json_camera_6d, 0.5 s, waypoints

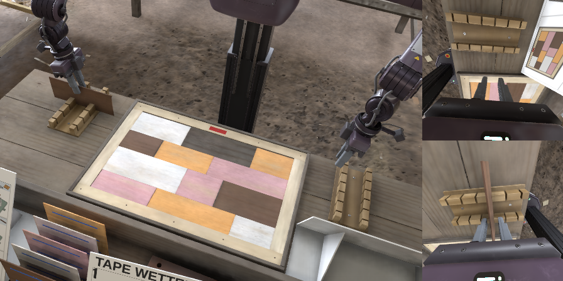R -441 -178 1348, 16 74 66, 32 -67 67, 24. L 366 53 1139, -28 68 68, -32 61 -73, 24. Base. Camera 979, 9 -68 -73
{"right": {"position": [-0.441, -0.178, 1.348], "rotation": [-0.933, -0.109, 0.342, 0.324, -0.668, 0.671], "gripper": 0.024}, "left": {"position": [0.366, 0.053, 1.139], "rotation": [0.907, 0.420, -0.046, -0.318, 0.607, -0.729], "gripper": 0.024}, "base": [0.000, 0.000, 0.000]}

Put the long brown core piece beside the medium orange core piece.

{"right": {"position": [-0.440, -0.176, 1.347], "rotation": [-0.933, -0.110, 0.342, 0.325, -0.667, 0.671], "gripper": 0.024}, "left": {"position": [0.366, 0.053, 1.139], "rotation": [0.906, 0.420, -0.045, -0.318, 0.607, -0.729], "gripper": 0.024}, "base": [0.000, 0.000, 0.000]}
